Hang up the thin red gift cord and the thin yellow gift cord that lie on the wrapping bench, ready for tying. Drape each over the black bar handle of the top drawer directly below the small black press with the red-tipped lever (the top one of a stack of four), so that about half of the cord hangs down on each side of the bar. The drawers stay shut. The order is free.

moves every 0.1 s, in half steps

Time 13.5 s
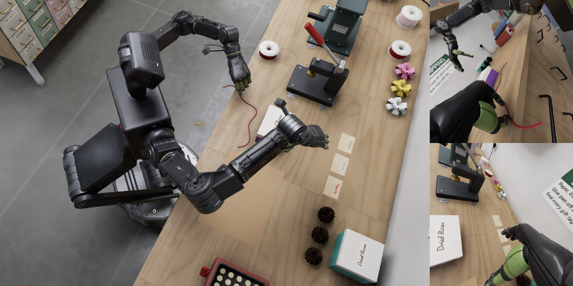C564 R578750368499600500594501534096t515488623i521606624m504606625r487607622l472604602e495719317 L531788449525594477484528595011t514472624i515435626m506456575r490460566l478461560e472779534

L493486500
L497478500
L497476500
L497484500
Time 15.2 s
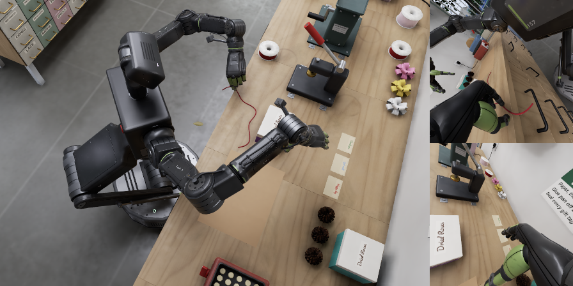C564 R578750368499600500594501534096t515488623i521606624m504606625r487607622l472604602e495719317 L527785454523596485522510597010t515471624i515435626m506456575r490460566l478461560e477775530

L488506516515530496500
L489512514512528497500
L491520508510516497500e500500500
L495526504506506499500e495506504
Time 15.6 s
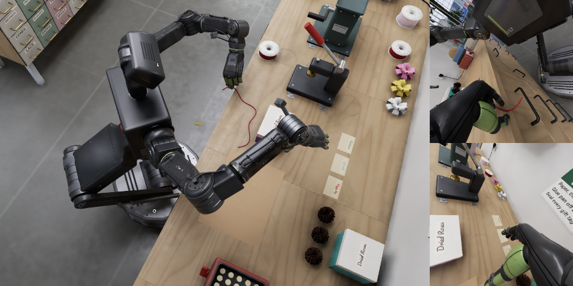C564 R578750368499600500594501534096t515488623i521606624m504606625r487607622l472604602e495719317 L525788457524597489540500592010t515471624i515435626m506456575r490460566l478461560e479774528

L498526503e495512504
L499524502e495514504
L497514500
hold
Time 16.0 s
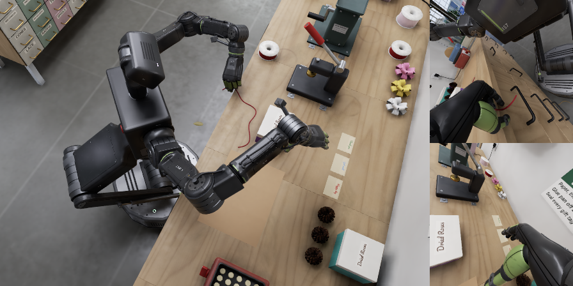C564 R578750368499600500594501534096t515488623i521606624m504606625r487607622l472604602e495719317 L525793457523597490540500592010t515471624i515435626m506456575r490460566l478461560e478776528

hold
hold
Lt500495500i501506500
hold
Li501507500
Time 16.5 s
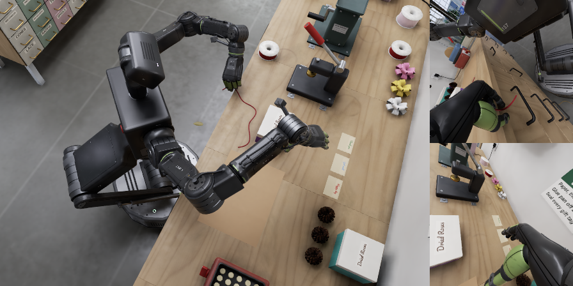C564 R578750368499600500594501534096t515488623i521606624m504606625r487607622l472604602e495719317 L525793457523597490540500592004t515467624i516440626m506456574r490460566l478461560e478776529

Lt500496500i501507500
Lt500496500i501506500
Lt500496500i501507499
Lt500496500i501506498
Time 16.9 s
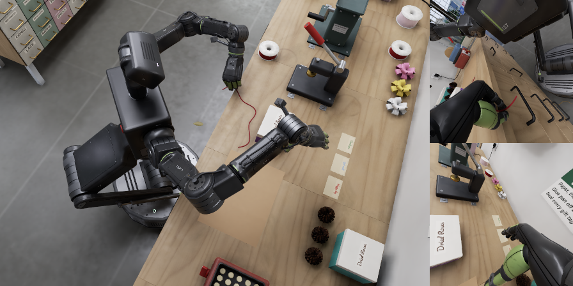C564 R578750368499600500594501534096t515488623i521606624m504606625r487607622l472604602e495719317 L525793457523597490540500592000t515463624i517448626m506456574r490460566l478461560e478776528

Lt500496500i501506498
Lt500495500i500504499
Lt500494500
Lt500493499
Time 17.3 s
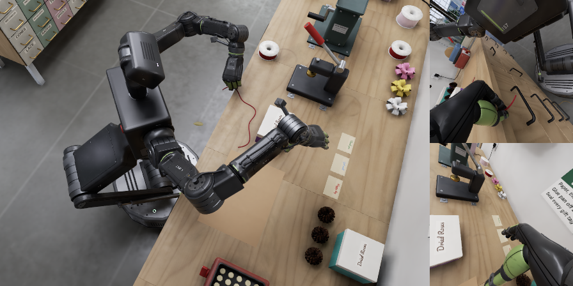C564 R578750368499600500594501534096t515488623i521606624m504606625r487607622l472604602e495719317 L525793457523597490540500592000t515462626i517448626m506456574r490460566l478461560e478776528

Lt500491499i501504499
Lt501493498l500500499
Lt501489496i501510497m500500498r500500498l500500498
Lt501484494i502515495m500500497r500500497l501500497
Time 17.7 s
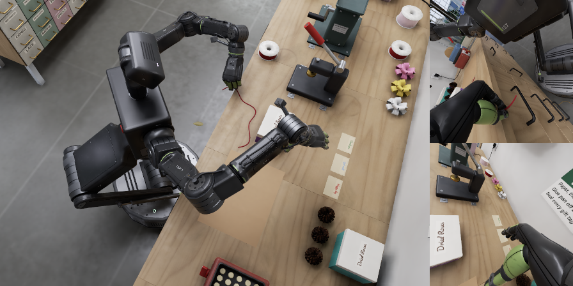C564 R578750368499600500594501534096t515488623i521606624m504606625r487607622l472604602e495719317 L525793457523597490540500592000t515461626i516448626m506456573r490460565l478461559e478776528

Lt502484494m500500497
L500488500m500500497r500500497l501499497
L504468498t501482494i502514495m500500497r500500497
L505446494497494500500m500500497l501500498
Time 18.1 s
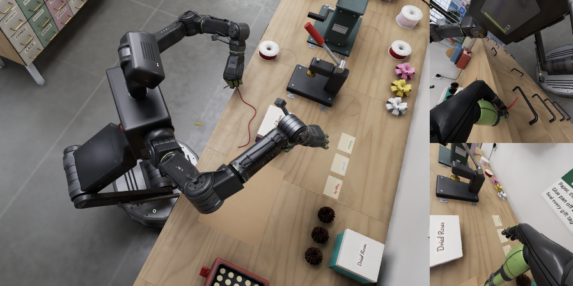C564 R578750369499600500594501534096t515488623i521606624m504606625r487607622l472604602e495719317 L526788457523597490540500592000t515462626i517449625m506456569r490460562l479460555e479774528

L502430487493482502500m500500497r500500497l500500498
L497424483490472503500m500500497l500500498
L494426481488468503500m500500497r500500497l500500498
L493426480488466503500m500500497r500499497l500499498e494460505
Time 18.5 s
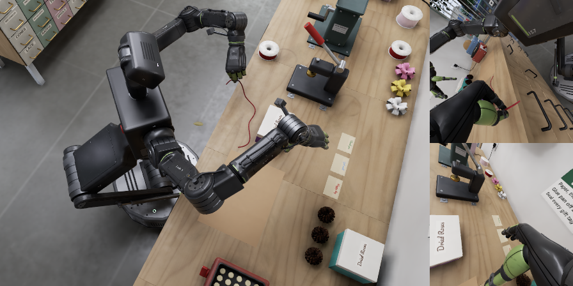C564 R578750368499600500594501534096t515488623i521606624m504606625r487607622l472604602e495719317 L526772452523596487520508598000t515462626i517449625m506456566r491460559l479460553e480767527

L493426480488464503500m500500497e491452506
L494428478488464503500m500499498l500499499e493458502
L494426478488464503500r499499499l500499499
L494426481488464503500m500499499
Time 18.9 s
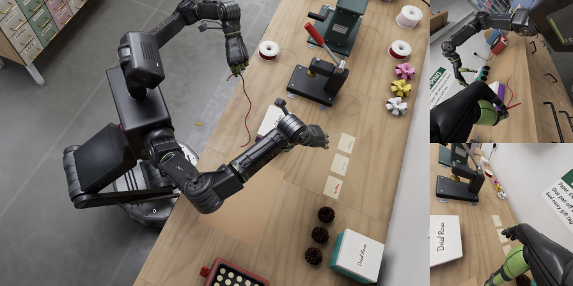C564 R578750368499600500594501534096t515488623i521606624m504606625r487607622l472604602e495719317 L525757448524596486492516598000t515462626i517449625m506455563r490458557l478459551e479757527

L493428480488466503500r499499499
L493428480486466505500r500498499
L493428480486464505500
L493428480488464503500
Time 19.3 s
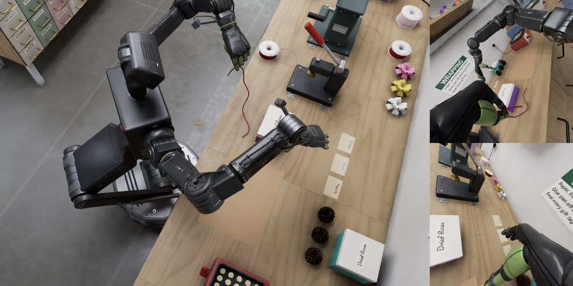C564 R578750368499600500594501534096t515488623i521606624m504606625r487607622l472604602e495719317 L525743443524596484469524592000t515462626i517449625m506455563r490457556l478458551e478747526

L493426480488464503500e485438487
L493426480489464504500e483434483
L493428480489464504500e484438478
L493428480488466503500e485440474
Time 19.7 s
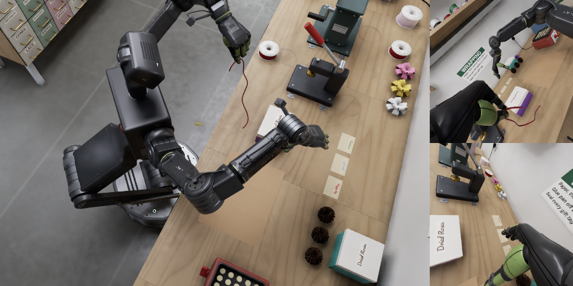C564 R578750368499600500594501534096t515488623i521606624m504606625r487607622l472604602e495719317 L524725438526595482442530576000t515462626i517449625m506455563r490457556l478458551e474733521

L493428480488464503500
L490430483488464503500
L486436485489464502500
L478448493492464501500
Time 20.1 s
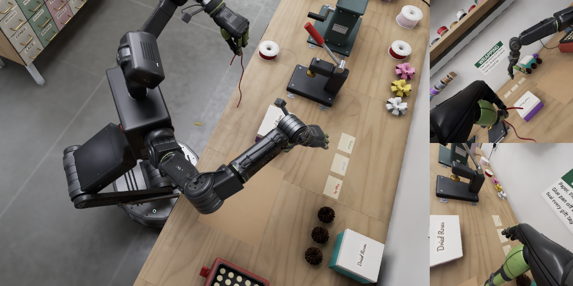C564 R578750368499600500594501534096t515488623i521606624m504606625r487607622l472604602e495719317 L522711434529594482423534555000t515462626i517449625m506455563r490457556l478458551e470721515

L464464505494464501500
L454480516497464500500
L450490520498464499500
L454504518500468500500e453472503
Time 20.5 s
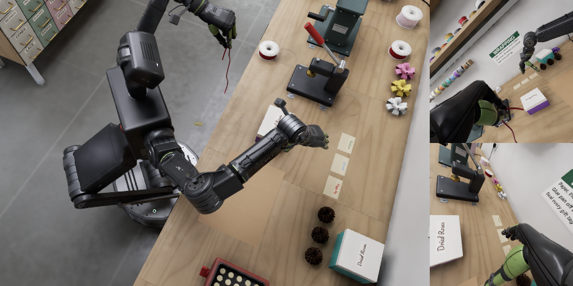C564 R578750369499600500594500534096t515488623i521606624m504606625r487607622l472604602e495719317 L513707437533594488412535532000t515462626i517449625m506455563r490457556l478458551e461712514

L464524515500474500500
L477542511500482500500
L494552505
L508554499
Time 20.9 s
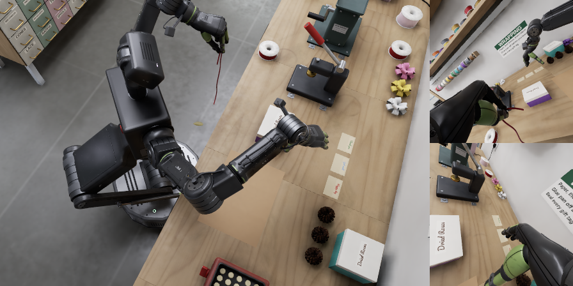C564 R578749368499600500594500534096t515488623i521606624m504606625r487607622l472604602e495719317 L509717439534594492409535522000t515462626i517449625m506455563r490457556l478458551e457712516

L518548493
L523536489
L527526487
L529518487
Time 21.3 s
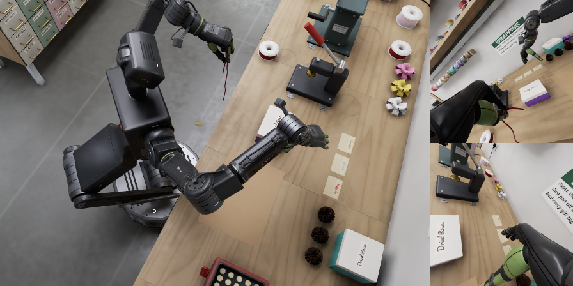C564 R578750368499600500594500534096t515488623i521606624m504606625r487607622l472604602e495719317 L514724436534594492409535522000t515462626i517449625m506455563r490457556l478458551e461714516

L529516487
L522510491
hold
L499500502
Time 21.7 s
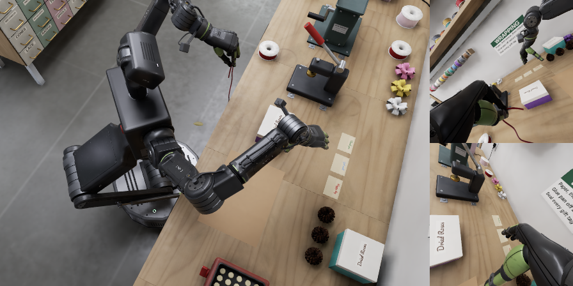C564 R578750368499600500594500534096t515488623i521606624m504606625r487607622l472604602e495719317 L519727434533594492409534522000t515462626i517449625m506455563r490457556l478458551e464715514

hold
hold
hold
hold
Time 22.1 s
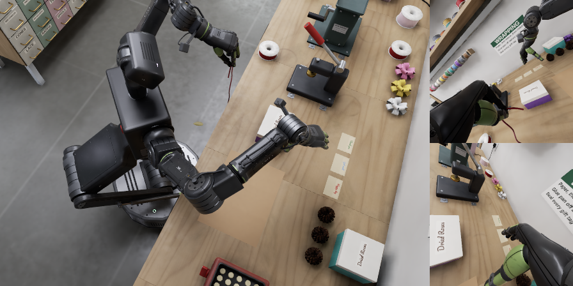C564 R578750368499600500594500534096t515488623i521606624m504606625r487607622l472604602e495719317 L519727434534594492409535522000t515462626i517449625m506455563r490457556l478458551e464715515

hold
hold
hold
hold
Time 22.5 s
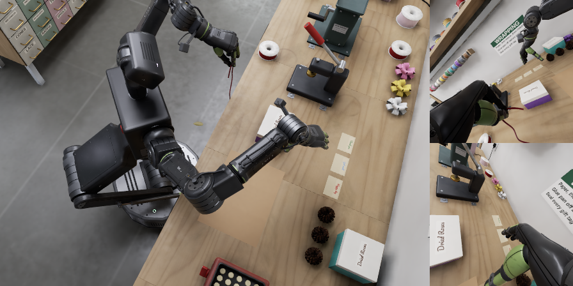C564 R578750368499600500594500534096t515488623i521606624m504606625r487607622l472604602e495719317 L519727434534594492409535522000t515462626i517449625m506455563r490457556l478458551e464715515

hold
hold
hold
hold
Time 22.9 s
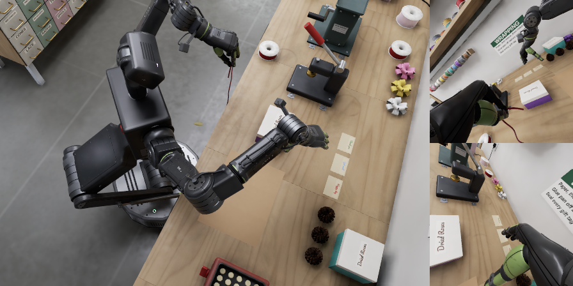C564 R578750368499600500594500534096t515488623i521606624m504606625r487607622l472604602e495719317 L519727434534594492409535522000t515462626i517449625m506455563r490457556l478458551e464715515

hold
hold
hold
hold
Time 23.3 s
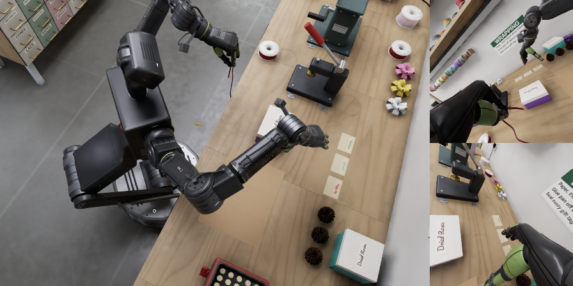C564 R578750368499600500594500534096t515488623i521606624m504606625r487607622l472604602e495719317 L519727434534594492409535522000t515462626i517449625m506455563r490457556l478458551e464715515

hold
hold
hold
hold
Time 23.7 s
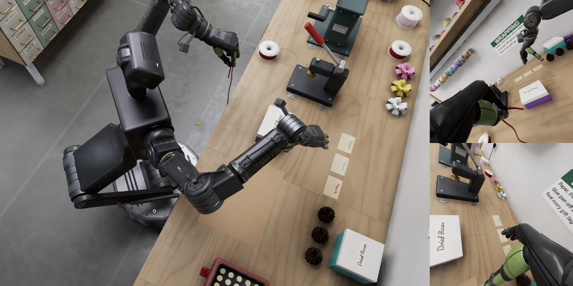C564 R578750368499600500594500534096t515488623i521606624m504606625r487607622l472604602e495719317 L519727434534594492409535522000t515462626i517449625m506455563r490457556l478458551e464715515

hold
hold
hold
hold
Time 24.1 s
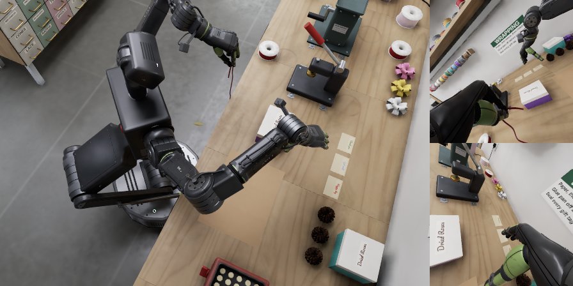C564 R578750368499600500594500534096t515488623i521606624m504606625r487607622l472604602e495719317 L519727434534594492409535522000t515462626i517449625m506455563r490457556l478458551e464715515

hold
hold
hold
hold
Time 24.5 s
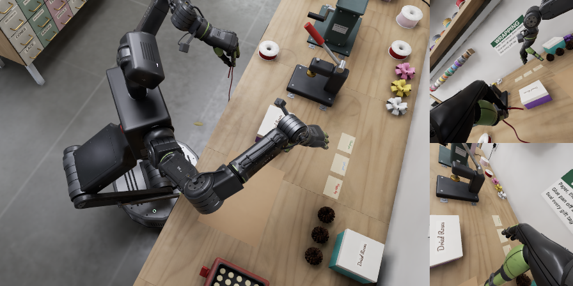C564 R578750368499600500594500534096t515488623i521606624m504606625r487607622l472604602e495719317 L519727434534594492409535522000t515462626i517449625m506455563r490457556l478458551e464715515

hold
hold
hold
hold
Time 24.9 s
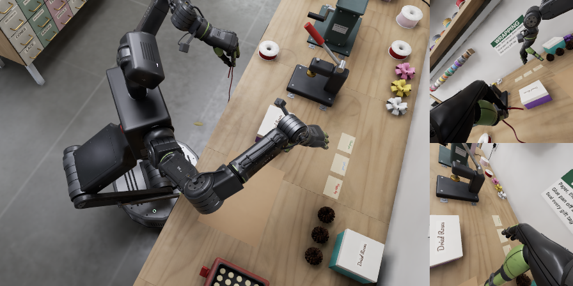C564 R578750368499600500594500534096t515488623i521606624m504606625r487607622l472604602e495719317 L519727434534594492409535522000t515462626i517449625m506455563r490457556l478458551e464715515

hold
hold
hold
hold
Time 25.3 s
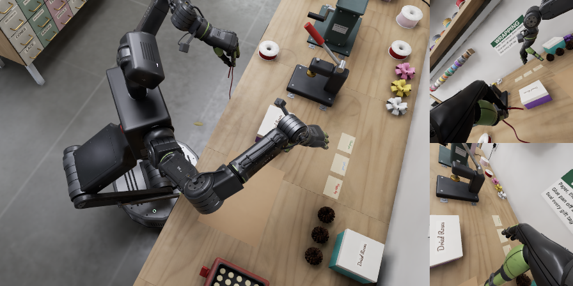C564 R578750368499600500594500534096t515488623i521606624m504606625r487607622l472604602e495719317 L519727434534594492409535522000t515462626i517449625m506455563r490457556l478458551e464715515

hold
hold
hold
hold
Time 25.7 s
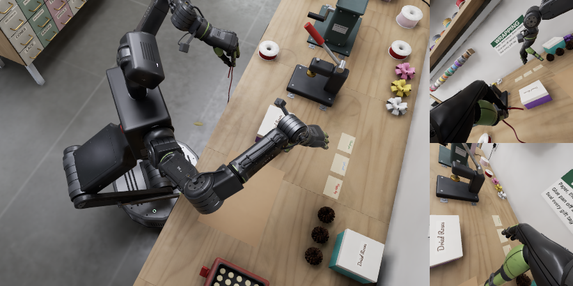C564 R578750368499600500594500534096t515488623i521606624m504606625r487607622l472604602e495719317 L519727434534594492409535522000t515462626i517449625m506455563r490457556l478458551e464715515

hold
hold
hold
hold
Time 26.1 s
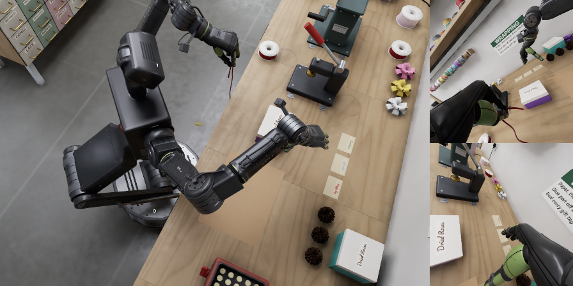C564 R578750368499600500594500534096t515488623i521606624m504606625r487607622l472604602e495719317 L519727434534594492409535522000t515462626i517449625m506455563r490457556l478458551e464715515

hold
hold
hold
hold
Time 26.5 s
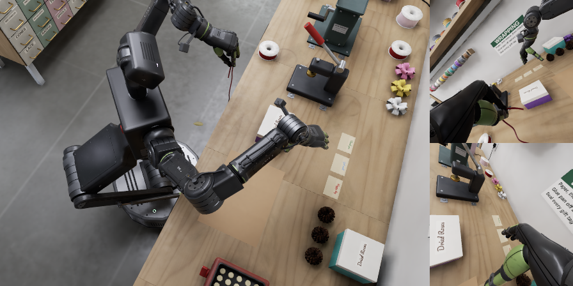C564 R578750368499600500594500534096t515488623i521606624m504606625r487607622l472604602e495719317 L519727434534594492409535522000t515462626i517449625m506455563r490457556l478458551e464715515

hold
hold
hold
hold
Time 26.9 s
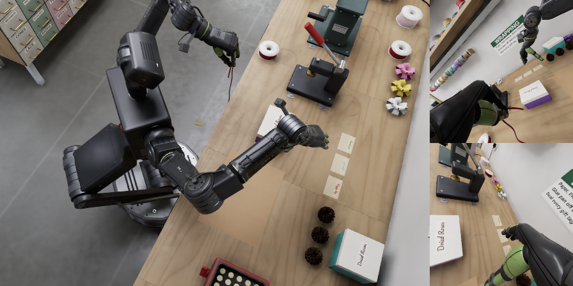C564 R578750368499600500594500534096t515488623i521606624m504606625r487607622l472604602e495719317 L519727434534594492409535522000t515462626i517449625m506455563r490457556l478458551e464715515

hold
hold
hold
hold
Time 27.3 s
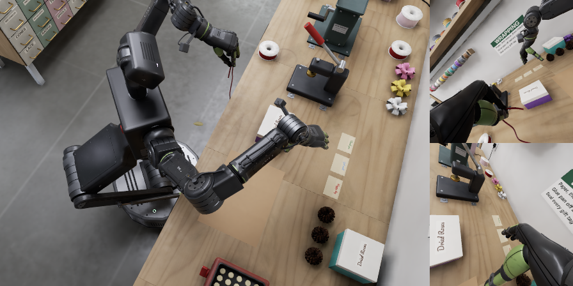C564 R578750368499600500594500534096t515488623i521606624m504606625r487607622l472604602e495719317 L519727434534594492409535522000t515462626i517449625m506455563r490457556l478458551e464715515

hold
hold
hold
hold
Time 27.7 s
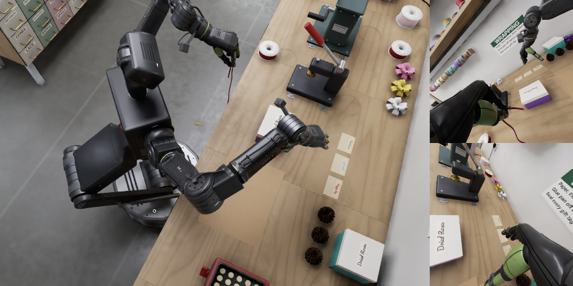C564 R578750368499600500594500534096t515488623i521606624m504606625r487607622l472604602e495719317 L519727434534594492409535522000t515462626i517449625m506455563r490457556l478458551e464715515

hold
L499516502
L499534502
L498544503
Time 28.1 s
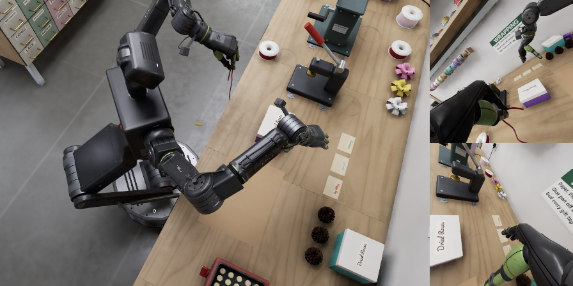C564 R578750368499600500594500534096t515488623i521606624m504606625r487607622l472604602e495719317 L519731434534594492409535522000t515462626i517449625m506455563r490457556l478458551e465717516

L498546503e502510511
L499550502
L499552502
L499552502
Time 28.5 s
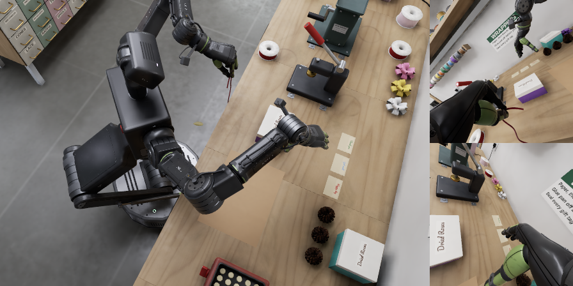C564 R578750368499600500594500534096t515488623i521606624m504606625r487607622l472604602e495719317 L519743434534594492409535522000t515462626i517449625m506455563r490457556l478458551e466720518

L499552502
L496556505502504501500
L491560508503510502500
L485562514504518501500e497536530
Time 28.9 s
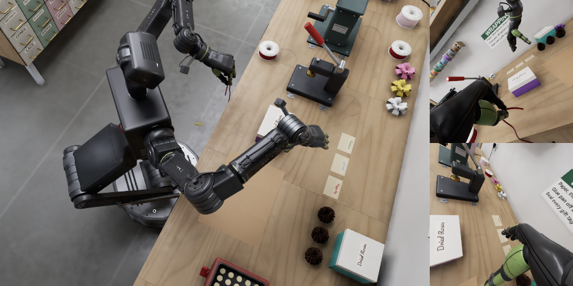C564 R578750368499600500594500534096t515488623i521606624m504606625r487607622l472604602e495719317 L518756435532594492410533527000t515462626i517449625m506455563r490457556l478458551e468725521

L480562520507526500500e489542542
L475554524509532502500
L474546525510534503500
L474538525510536503500
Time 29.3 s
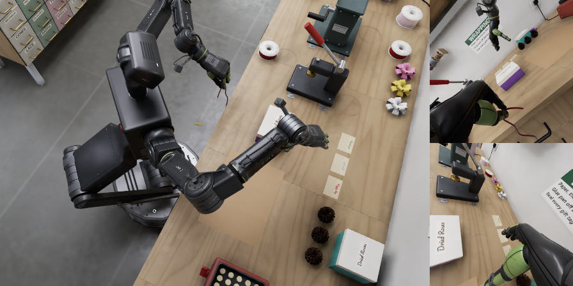C564 R578750369499600500594500534096t515488623i521606624m504606625r487607622l472604602e495719317 L513768440529595491419530550000t515462626i517449625m506455563r490457556l478458551e465735531

L474532525510536503500
L472530524510536503500
L472532524510536503500
L472532524510536503500
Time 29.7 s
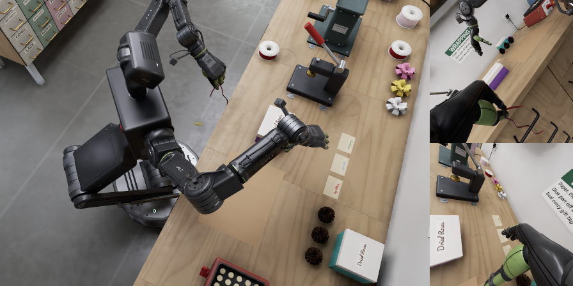C564 R578750368499600500594500534096t515488623i521606624m504606625r487607622l472604602e495719317 L507775445525596491435524573000t515462626i517449625m506455563r490457556l478458551e459745539

L474534525510536503500
L475536524509536502500
L475540521510536500500
L476544519512536501500
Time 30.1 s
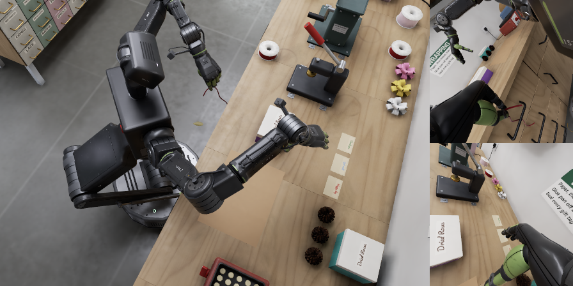C564 R578750369499600500594500534096t515488623i521606624m504606625r487607622l472604602e495719317 L501784449522597492457517589000t515462626i517449625m506455563r490457556l478458551e453753544

L478548516510536503500e492530507
L478554513510536503500e494526505
L478560509512536501500e502532504
L480566507512536501500e511538498
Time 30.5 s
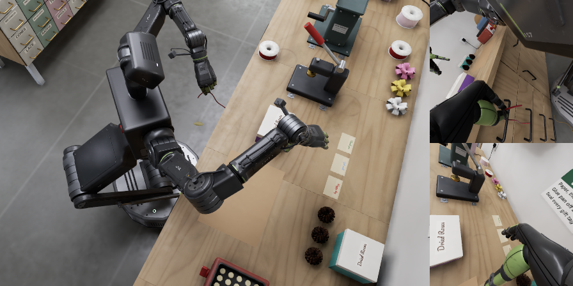C564 R578749369499600500594500534096t515488623i521606624m504606625r487607622l472604602e495719317 L496797452518598494483509598000t515462626i517449625m506455563r490457556l478458551e452760545

L482570507510534503500e512536497
L482578504512534501500e514538498
L482582501511534498500e515538496
L483586500506526495500e505540496
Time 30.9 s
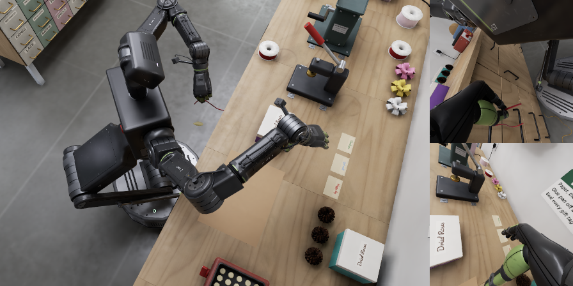C564 R578749369500600500594500534096t515488623i521606624m504606625r487607622l472604602e495719317 L493812452517599497505502600000t515462626i517449625m506455563r490457556l478458551e455769544

L487590498504516491500
L491586496501508486500
L493584492499504484500
L497578490498500486500
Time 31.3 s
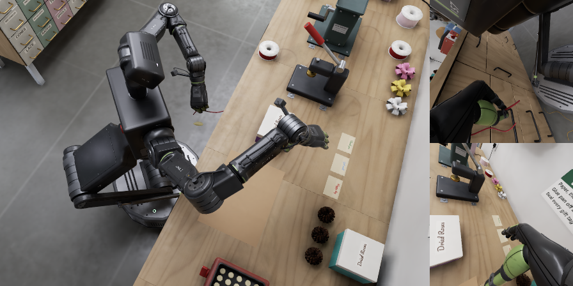C564 R578750369499600500594500534096t515488623i521606624m504606625r487607622l472604602e495719317 L491833451526596497514500599000t515462626i517449625m506455563r490457556l478458551e454779544

L501572488498500486500
L507566488498500486500
L509560487498500489500
L508550489499500492500
